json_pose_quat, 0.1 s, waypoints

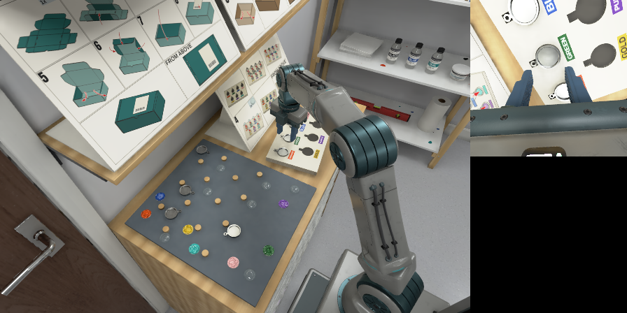R 487 -298 56, -2 -3 -100, -98 17 2, 44. Base. Camera 219 368 763, 38 -53 -76, -83 -56 -4
{"arm": {"position": [0.487, -0.298, 0.056], "rotation": [0.017, 0.643, -0.765, 0.004], "gripper": 0.044}, "base": [0.000, 0.000, 0.000]}

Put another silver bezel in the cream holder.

{"arm": {"position": [0.489, -0.276, 0.055], "rotation": [0.015, 0.679, -0.734, 0.002]}}
